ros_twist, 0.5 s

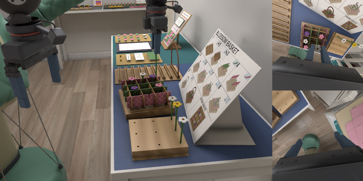R 644 -362 267, 0 0 -100, 0 -100 0, 110. L 835 38 239, 0 -1 -100, 44 -90 1, 22. Camera 985 -756 516, -24 84 -48, 96 26 -3

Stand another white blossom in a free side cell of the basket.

right_twist: {linear: {x: 0.001, y: -0.001, z: -0.001}, angular: {x: 0.00, y: 0.00, z: 0.00}}
right_gripper: {position: 0.110}
left_twist: {linear: {x: -0.006, y: 0.026, z: -0.111}, angular: {x: 0.01, y: -0.01, z: 0.01}}
left_gripper: {position: 0.021}
